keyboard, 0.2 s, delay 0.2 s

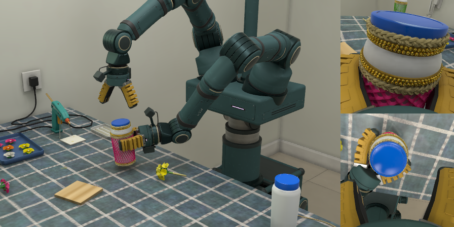R -167 454 1411, -3 100 -1, -90 -2 43, 75. L -164 574 1396, -98 8 -20, -20 0 98, 66. Camera 671, 0 33 94, 100 1 0

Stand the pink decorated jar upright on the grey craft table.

R> d1 s1 x1 L> x10
